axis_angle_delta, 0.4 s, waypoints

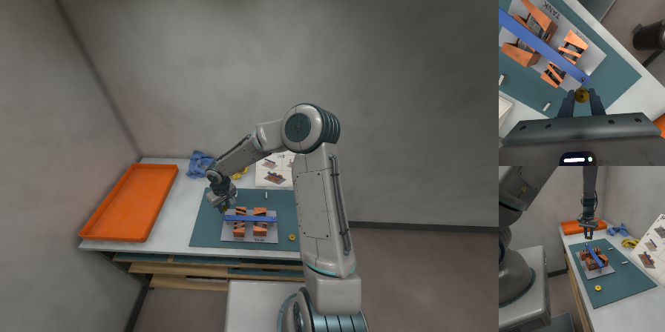R 447 275 929, 1 0 -100, -68 74 0, 26. Base. Camera 6 152 1594, 73 2 -69, 3 -100 0

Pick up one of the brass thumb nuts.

position: -1.5 -0.9 -1.6; rotation: 0.01 0.02 1.00 5.0; gripper: 1.6
base: 0.0 0.0 0.0
